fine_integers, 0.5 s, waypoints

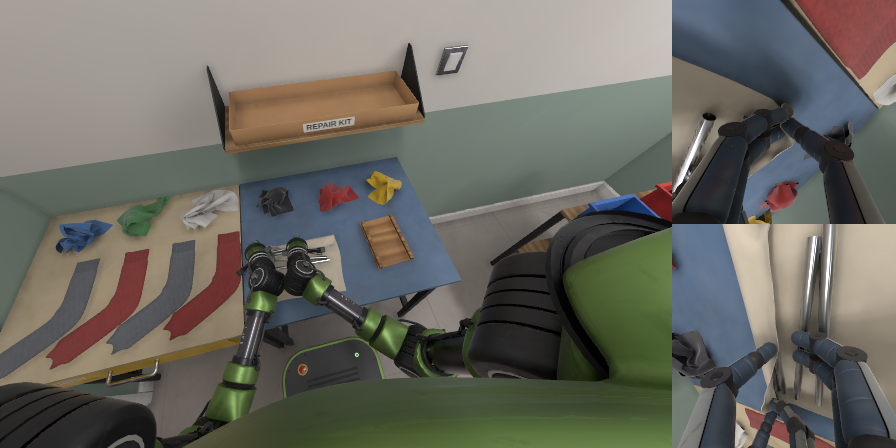R 487 25 813, 41 0 -91, -91 5 -41, 16, tips 0 -17 145, 12 16 146, -12 16 146. L 518 145 815, 53 1 -85, 77 43 48, 0, tips 0 7 146, 12 -4 147, -12 -5 148. Base. Camera 98 -16 1604, 51 -12 -85, -23 -97 0
48651,2480,81306,-19393,20304,-4088,1617,0,-1691,14546,1151,1628,14625,-1152,1644,14648,51820,14464,81518,14132,22321,4122,0,0,653,14591,1151,-422,14684,-1152,-451,14753,0,0,0

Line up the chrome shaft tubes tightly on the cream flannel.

48111,2370,80969,-19399,20322,-4084,2171,0,-1723,14554,1151,2469,14957,-1151,1899,14800,50879,14410,81602,14138,22325,4125,1698,0,1760,14538,1151,-1611,14672,-1152,-1546,14612,9,-3,-1
